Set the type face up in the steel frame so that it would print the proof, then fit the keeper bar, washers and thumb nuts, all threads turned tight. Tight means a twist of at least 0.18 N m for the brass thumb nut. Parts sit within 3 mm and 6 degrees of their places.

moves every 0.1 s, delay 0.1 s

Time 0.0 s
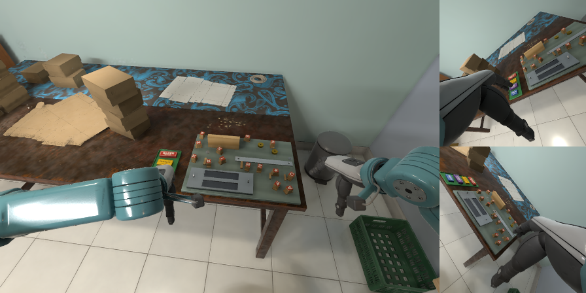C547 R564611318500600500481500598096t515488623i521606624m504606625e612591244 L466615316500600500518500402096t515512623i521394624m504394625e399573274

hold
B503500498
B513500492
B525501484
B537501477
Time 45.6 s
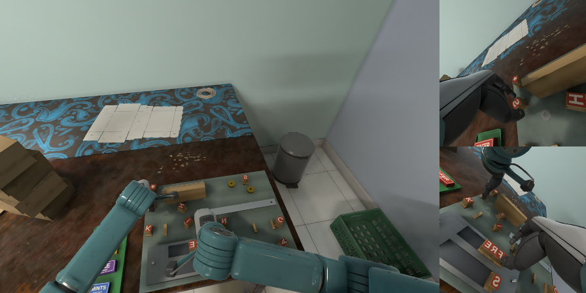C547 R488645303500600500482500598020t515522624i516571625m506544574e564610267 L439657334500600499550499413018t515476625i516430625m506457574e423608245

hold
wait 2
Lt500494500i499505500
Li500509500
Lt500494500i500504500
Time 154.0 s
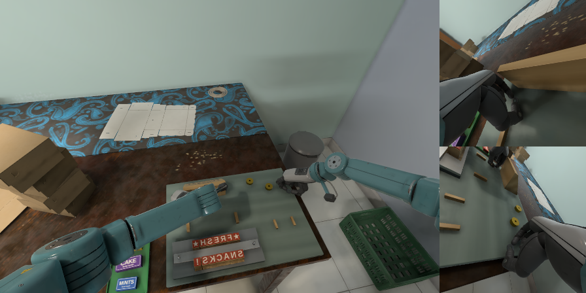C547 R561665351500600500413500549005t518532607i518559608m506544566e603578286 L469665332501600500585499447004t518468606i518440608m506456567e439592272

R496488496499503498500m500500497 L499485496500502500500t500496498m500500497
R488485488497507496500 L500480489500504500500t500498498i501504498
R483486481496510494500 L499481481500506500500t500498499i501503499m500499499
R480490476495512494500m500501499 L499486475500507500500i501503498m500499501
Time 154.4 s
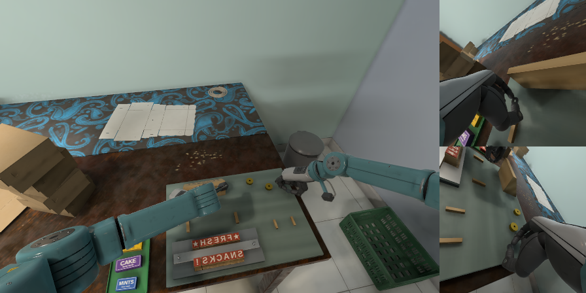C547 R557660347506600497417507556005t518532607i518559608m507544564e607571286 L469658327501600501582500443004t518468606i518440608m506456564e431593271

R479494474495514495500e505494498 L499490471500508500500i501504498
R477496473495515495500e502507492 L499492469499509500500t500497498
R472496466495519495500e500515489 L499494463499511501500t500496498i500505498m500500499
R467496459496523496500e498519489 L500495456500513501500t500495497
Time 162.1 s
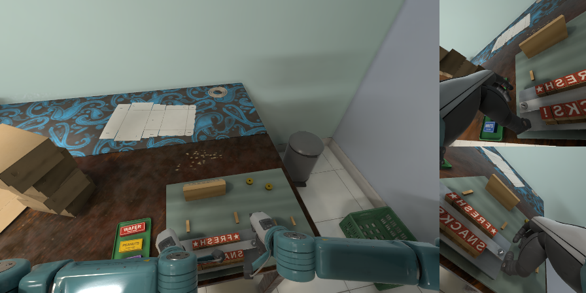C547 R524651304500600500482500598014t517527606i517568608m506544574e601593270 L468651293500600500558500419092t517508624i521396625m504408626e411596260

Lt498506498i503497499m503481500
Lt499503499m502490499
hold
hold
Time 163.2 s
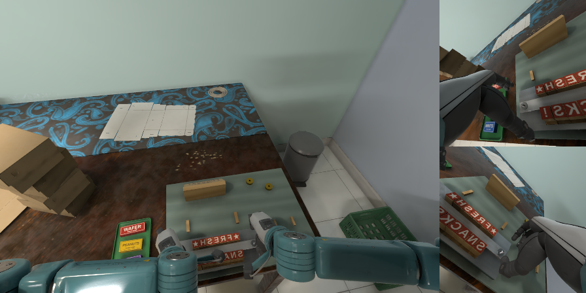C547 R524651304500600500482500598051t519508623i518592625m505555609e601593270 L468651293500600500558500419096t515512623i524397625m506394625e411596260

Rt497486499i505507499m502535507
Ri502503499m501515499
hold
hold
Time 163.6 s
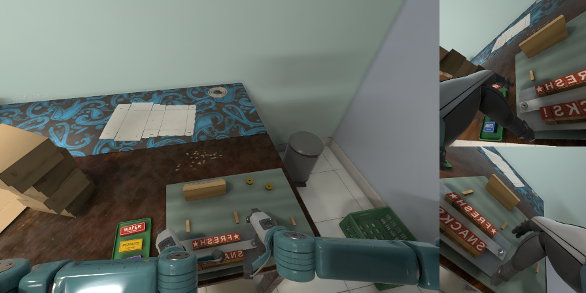C547 R524651304500600500482500598096t516488623i523605624m506604625e601593270 L468651293500600500558500419096t515512623i524397625m506394625e411596260

hold
Rm500501501
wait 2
Ri500499501m500499500 Lt500498501i500499500m500501500
R500498501t499505501i500490501m500494500 Lt500489501i500505500m500506500
R500497503499499500500t499511501i500485501m500488500 L500498500t500484501i500511500m500512500
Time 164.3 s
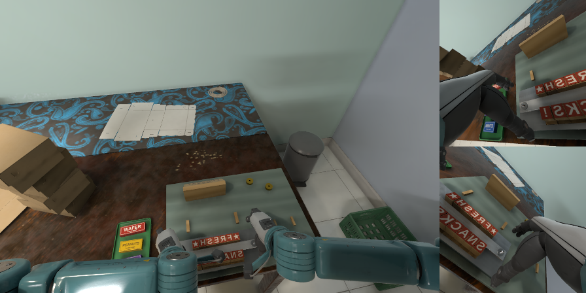C547 R524651304500600500482500598096t515489623i523603625m506605625e601593270 L468651293500600500558500419096t515510624i524398625m506396625e411596260

R500496511497495499500t500512501i500489500m500489500 L499496500t500488501i500512500m500512500
R501496520494490498500t500513500i500491500m500489500e503485519 L498494500t500492501i500511500m500512500
R501498532492484497500t500511500i500489500m500489500e502479527 L497493500i500512500m500512500
R501501541490480497500t500512500i500488500m500488500 L495492499t500499498i500512500m500512500
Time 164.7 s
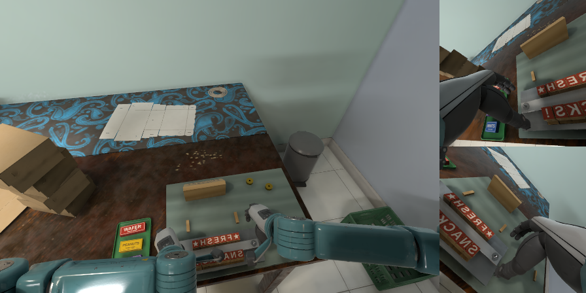C547 R524650311504600493468508594069t515505624i523587626m506590626e602588277 L467649293501600500558500419069t515496626i524414626m506411625e410595261

R501503546491478497500t500512500i500489500m500488500 L492492499t500494499i500511500m500512500
R500504546493477497500t500511500i500495500m500488500 L491493499t500492499i500505500m500510500
R500505545496477498500t500503500i500495500m500495500 L491494498t500490500i500505500m500505500
R501506545499476500500t500502500m500496500 L490496498t500489500m500503500
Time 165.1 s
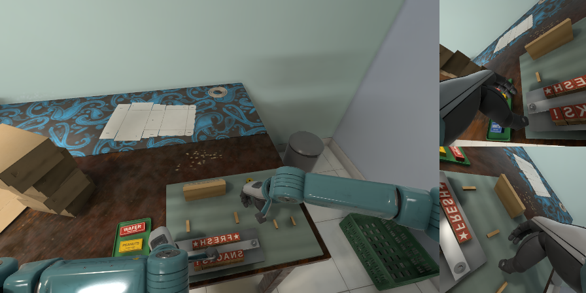C547 R525652333513598485437520575045t515516624i523576626m506576626e597581289 L463645292501600500558500419048t515487625i524424626m506424625e406594260

R502506545502476503500t500499500i500499500 L489497498t500498500i500503500m500502500
R502507544504477505500t500504499i500498499m500496499 L488497498t500500499i500501500
R503507541506478507500t500502500i500499500m500499500 L491498498t500497500e491495499
R503508538506479508500t500502500i500498500m500499500 L493501499t500495500i500502500m500501500e494496500
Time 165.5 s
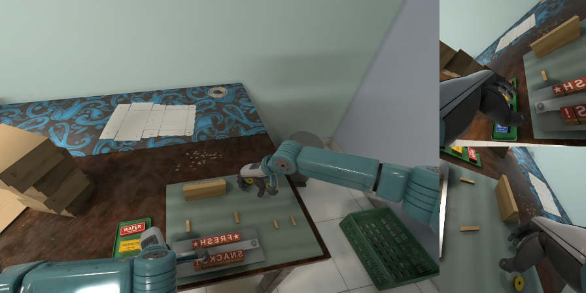C547 R525654349509599493417512554040t515518624i523574625m506574625e591578296 L459644291501600500558500419044t515485624i523426626m506426625e402592258

R503508532505483508500i501500500m500501500 L496502499t500496500i500499500m501500500
R502508524504488507500t500501500 L498502500i500499500
R502506513503493504500i500501500 L499502500m500499500
R501504505
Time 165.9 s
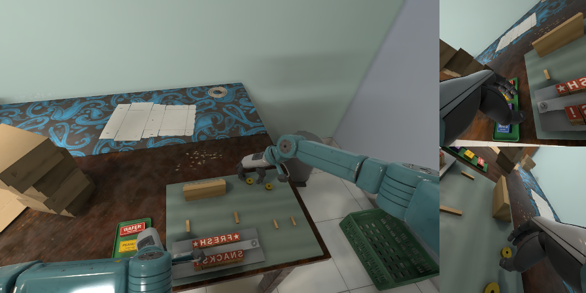C547 R526657360500600500408500538040t515519624i524574625m506575625e583581298 L458645291500600500558500419040t515481624i524425626m507426625e401591258

R500502501501499500500 L500501499
R500501500
hold
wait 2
R500506500t500505500i500495500m500495500 L500498500
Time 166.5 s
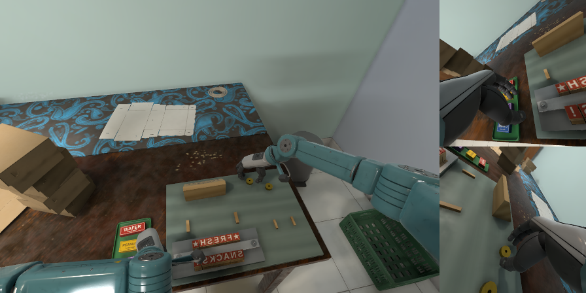C547 R526658360500600500407500538040t515519624i524574625m506575625e582581298 L458645291500600500558500419040t515481624i524425626m506425625e401592258

R500512500t500510500i500490500m500490500 L498495500
R500511500t500511500i500488500m500488500 L489493498
R500505500t500505500i500495500m500495500 L479492496
Rt500503499m500499499 L468496494
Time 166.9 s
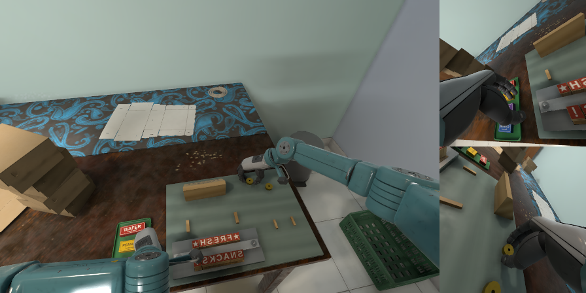C547 R526661361500600500407500538022t515527625i524564626m506564625e580583298 L454643290500600500558500419040t515481624i524425626m506425625e397590256

Rt500507498i500499499m500499499 L461501494e467482481
Rt501509497i499497498m500497498 L465505494e471482482
L474507496
Ri499495499m500495499 L487506497
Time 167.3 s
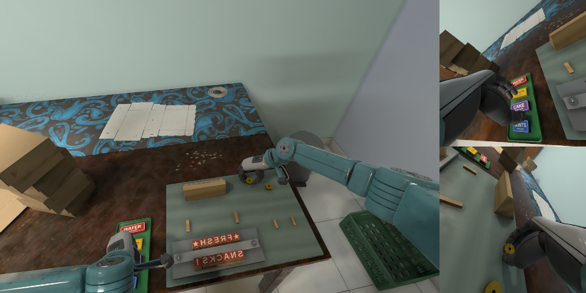C547 R526661361500600500407500538020t515530623i524565625m506565625e580583297 L441644288501600500558500419040t515481624i524425626m506425625e385583248

R500498500t500507499 L495504499500500501500
R500492500
R499483499500499500500
R497469496
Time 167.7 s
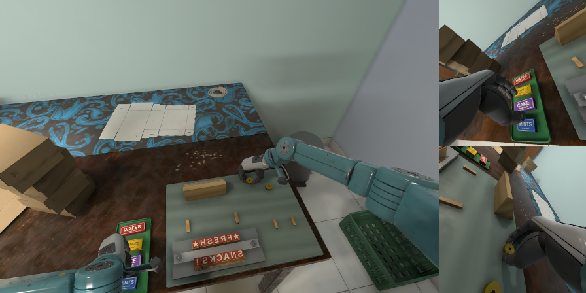C547 R526658360500600500407500537020t515529624i523564625m506564625e582581298 L439645287500600500558500419040t515481624i524425626m506425625e384583248

R492459491499497501500e522479503
R484460482500495501500
R476469471500493500500
R468483462499491500500
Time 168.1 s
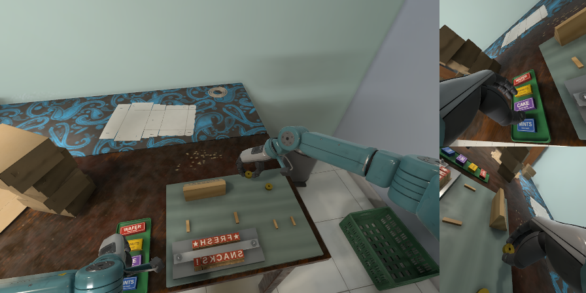C547 R521644355500600501405500532020t515529624i523564625m506564625e590574298 L439645288500600500558500419040t515481624i524425626m506425625e384583248

R463496456499489500500
R459505452500488500500
R457507450500488500500
R457508449499488501500e482511502
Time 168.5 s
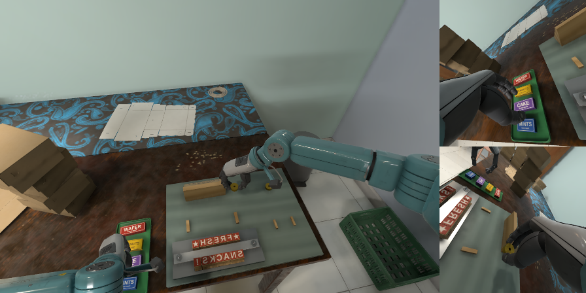C547 R505643336500600500401500517020t515529624i523564625m506564625e587577298 L439645288500600500558500419040t515481624i524425626m506425625e384583248

R457509449499488501500e478511503
R457509449500488500500
R457509450500488500500
R458509451500488500500
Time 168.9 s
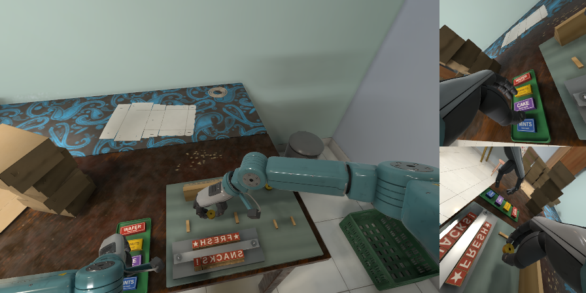C547 R487646314500600500400500499020t515529624i523564625m506564625e576583299 L439645288500600500558500419040t515481624i524425626m506425625e384583248

R461510453500489500500
R467509461500491501500
R476509471500493501500
R487507484500496500500
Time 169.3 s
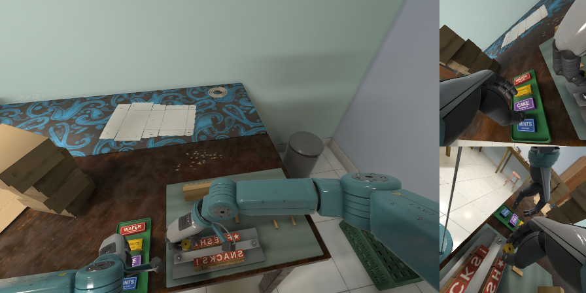C547 R472650296500600500401500485020t515529624i523564625m506564625e564589297 L439645288500600500558500419040t515481624i524425626m506425625e384583248

R495504493500498500500
hold
R500501500
hold
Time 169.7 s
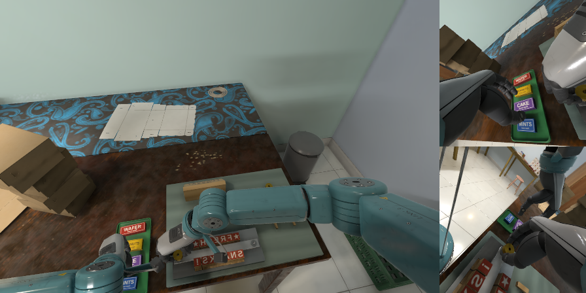C547 R469652293500600500402500482020t515529624i523564625m506564625e563589297 L439645288500600500558500419040t515481624i524425626m506425625e384583248

hold
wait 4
R499501500
R499502500t501509497i500496499
R499503499
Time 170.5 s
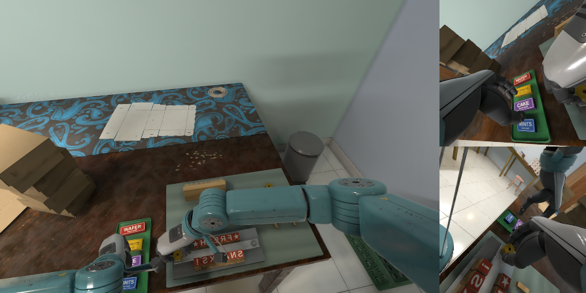C547 R469653293500600500402500482020t515529624i524564625m506564625e562589296 L439645288500600500558500419040t515481624i524425626m506425625e384583248

R500503500
R500504500
R500504500
R501505500
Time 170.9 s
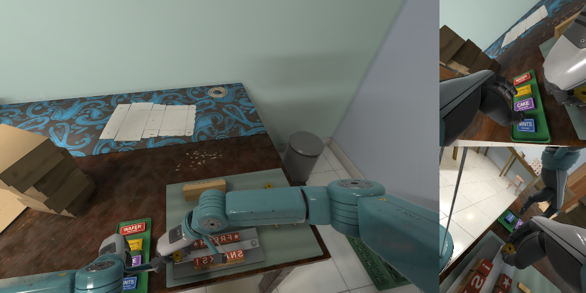C547 R469654293499600500402499482019t515530623i524564625m506564625e562590296 L439645288500600500558500419040t515481624i524425626m506425625e384583248

R500500500
hold
hold
hold
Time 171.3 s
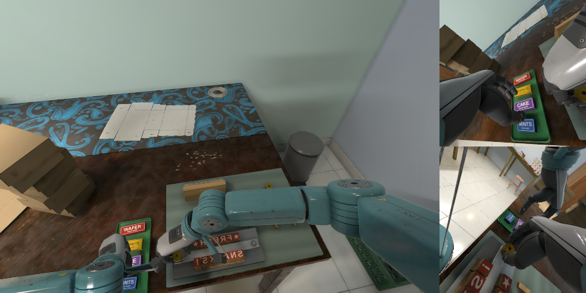C547 R469653293500600500402500482019t515530623i524564625m506564625e562590296 L439645288500600500558500419040t515481624i524425626m506425625e384583248

hold
hold
R501501500
R502502500
R502504501t501507499m500496498
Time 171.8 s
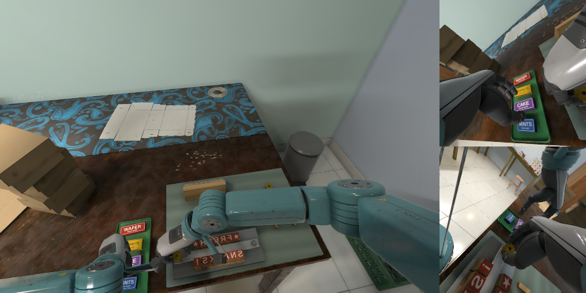C547 R469654293500600500402500482019t515530623i524565625m506564625e562590296 L439645288500600500558500419040t515481624i524425626m506425625e384583248

R501505501
R501505500
R500502500
R500501500
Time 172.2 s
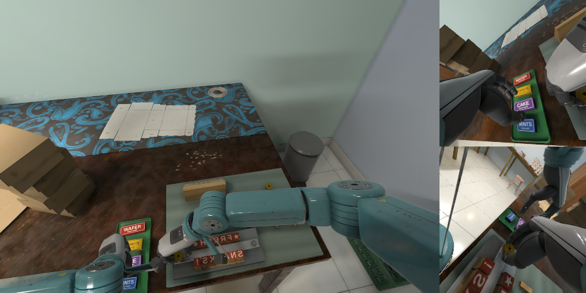C547 R469655293500600500402500482020t516529624i524564625m506564625e562590296 L439645288500600500558500419040t515481624i524425626m506425625e384583248

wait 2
Rt500504499i499498499m500498499
Rt500501500i500499500m500499500
Rt500499500i500501500m500501500
Rt500498500i500502500m500502500
Rt500498500i500502500m500502500
Rt500497500i500503500m500503500
Rt500493500i500507500m500507500
Rt500493500i500507500m500507500
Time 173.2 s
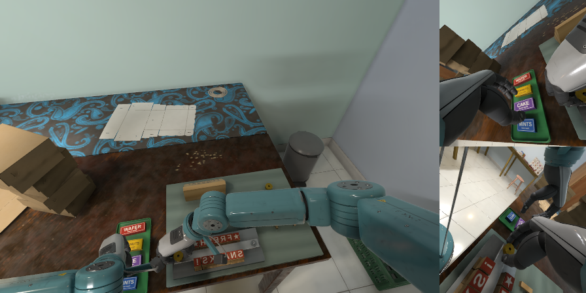C547 R469655293500600500402500482027t515526624i524568625m506568625e562590296 L439645288500600500558500419040t515481624i524425626m506425625e384583248

hold
hold
hold
hold
hold
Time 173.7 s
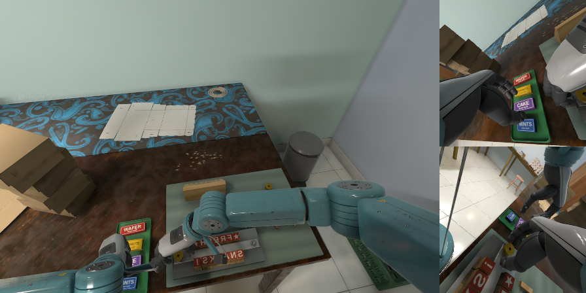C547 R469655293500600500402500482039t515520624i524574625m507574625e562590296 L439645288500600500558500419040t515481624i524425626m506425625e384583248

hold
R500497500 L500499500
R500491500 L501497500
R504485503500501500500 L506496501
R511482509500502500500 L515496503500499500500
R522485518500504500500 L526498505
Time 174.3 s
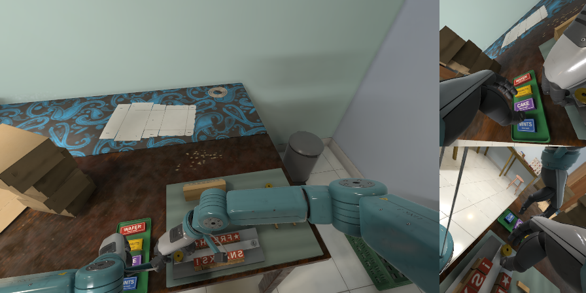C547 R471651294500600500401500483039t515520624i524574625m507574625e565588297 L440644288500600500558500419040t515481624i524425626m506425625e387584250

R536491530499506500500 L539503507500498500500
R545498538499508500500 L546508508500498500500e544522523
R550503541500508500500 L547511508500498500500e546519521
R551506542500508500500 L541512508500498500500e541515515
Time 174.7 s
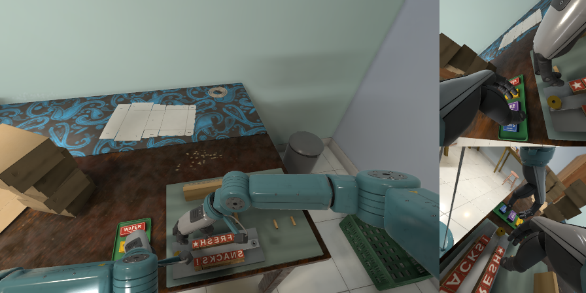C547 R486648307500600500400500492039t515520624i524574625m507574625e580583297 L457646291500600500560500420040t515481624i524425626m506425625e403593258

R551508542500508499500 L532512505e533512509
R551508543500509499500 L521509504
R551508543500509500500 L510506502
R551508542500508500500 L503503500
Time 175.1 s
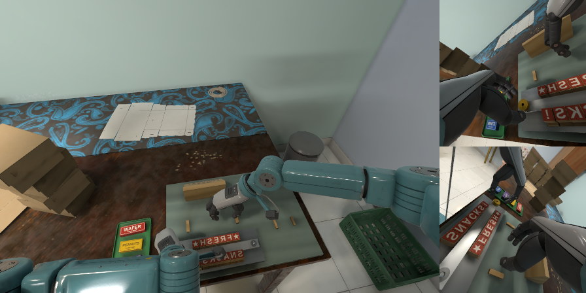C547 R508651325500600500400500505039t515520624i524574625m507574625e592578294 L469650293500600500562500421040t515481624i524425626m506425625e413596261

R551508542500508500500
R551508542500509499500 L500500500
R550509541500509499500
R544508537501507499500
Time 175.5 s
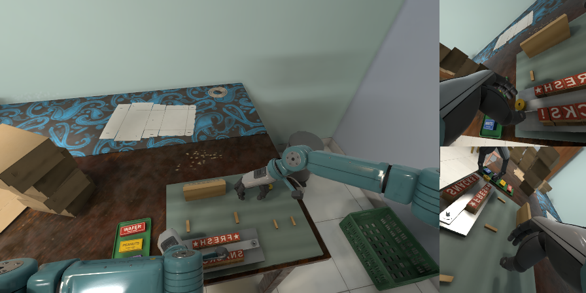C547 R529654343500600499402500517039t515520624i524574625m507574625e595578293 L469651293500600500562500421040t515481624i524425626m506425625e413597261

R535509529501505500500
R524508519500504500500 L500500500
R512506510 L500500500500499500500
R504503504
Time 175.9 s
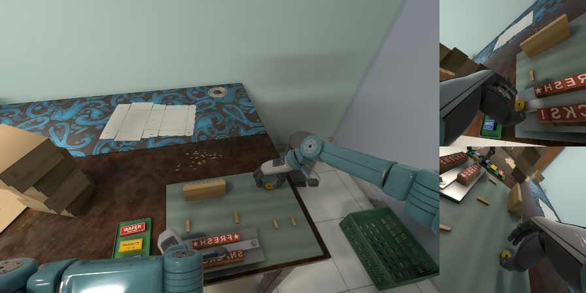C547 R543657354499600499403500524039t515520624i524574625m506574625e593579293 L469651293500600500562500421040t515481624i524425626m506425625e413597261

hold
hold
hold
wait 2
R500506500501501499500t500505500i500496500m500495500e498499502
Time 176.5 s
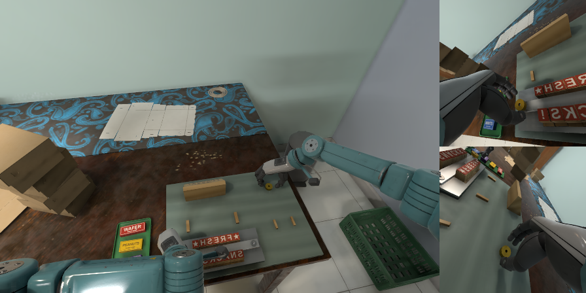C547 R543658355500600499403500525039t515520624i524574625m506574625e592580293 L469651293500600500562500422040t515481624i524425626m506425625e413597261

R499511500t500511500i500490500m500490500e496502501
R499510500t500512500i500489500m500489500e495504501
R500506500t500502500i500497500m500499500
Rt500501499m500501499
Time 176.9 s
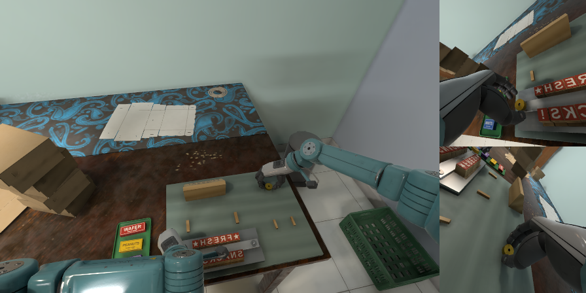C547 R543661355501600500403501525021t515528624i524565625m507565625e591580294 L469651293500600500562500422040t515481624i524425626m506425625e413597261

Rt500505498i499501499m500500499
Rt501508498i499497499m500496499
Rt500503500i499498500m500497500
R500500500t500503500i500497500
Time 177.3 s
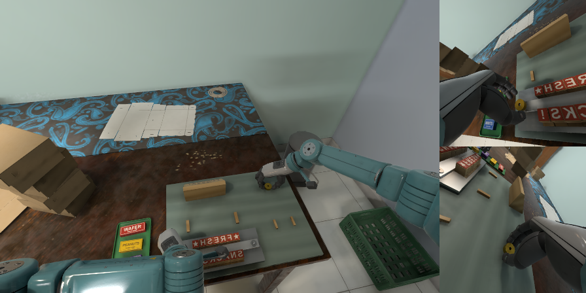C547 R543661355501600500403501525021t515530623i524566625m507566625e591580294 L469651293500600500562500422040t515481624i524425626m506425625e413597261

R500499500t500504499m500497499
R500496499500498500500t500505499
R499493497500495500500t500507498i499497499m500496499
R496493490500485500500
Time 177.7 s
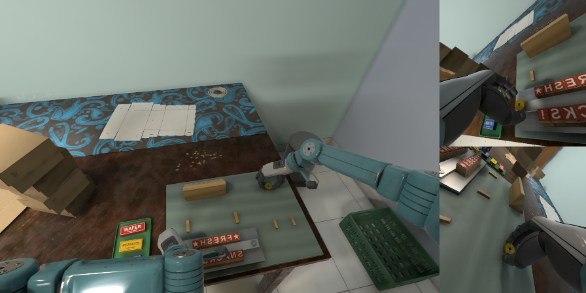C547 R543660354501600500403501523021t515530624i524565625m507565625e592580294 L469651293500600500562500422040t515481624i524425626m506425625e413597261

R493494483500473500500
R491495478500465500500
R490495476500461500500i500496499m500496498
R490495475499460500500t500508498m499495498
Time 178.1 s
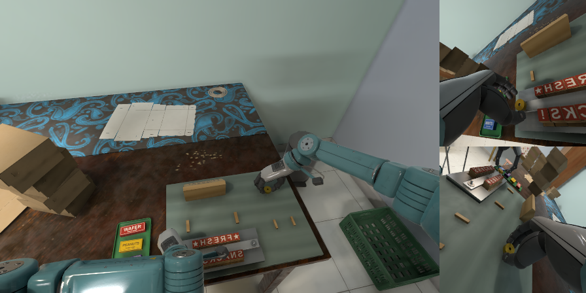C547 R540658347500600501401501483020t515530624i523565625m507565625e588580296 L469651293500600500562500422040t515481624i524425626m506425625e413597261

R490495474499460500500e482496512
R490495474499460499500e482495512
R490496475500460499500e482496510
R489496475500460500500e483498508
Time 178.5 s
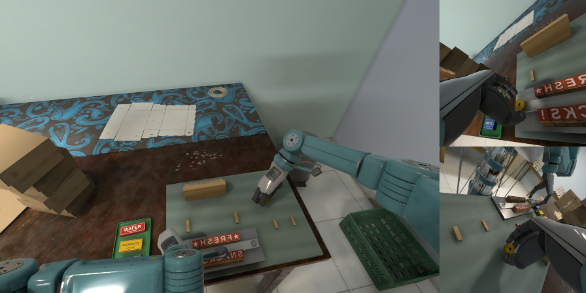C547 R536656336500600501428501431020t515530624i524565625m506565625e580578300 L469651293500600500562500422040t515481624i524425626m506425625e413597261

R489495475499460500500e483498508
R490496474499460499500e484498507
R490495475500460499500e485497506
R490495474500460500500e486498505
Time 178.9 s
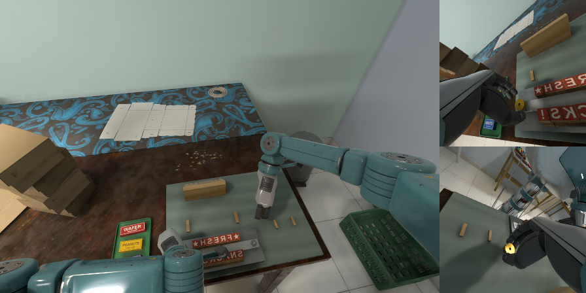C547 R531654325500600501478501402020t515530624i524565625m506565625e574577303 L469651293500600500562500422040t515481624i524425626m506425625e413597261

R490496475499460500500e486498504
R489496475499460499500
R490496475500461499500
R490496475500461500500
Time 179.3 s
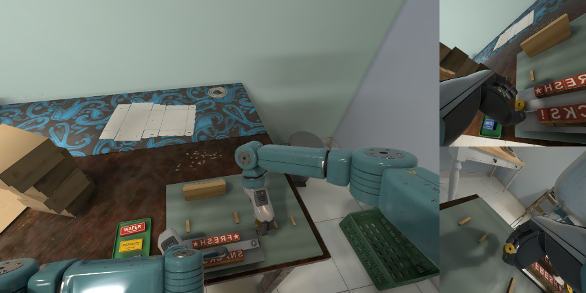C547 R527653314501600500537500407020t515530624i524565625m506565625e569577305 L469651293500600500562500422040t515481624i524425626m506425625e413597261

R491498476499463500500
R492500480499469500500
R493501484500476500500e487495505
R496502490500485500500e490492506
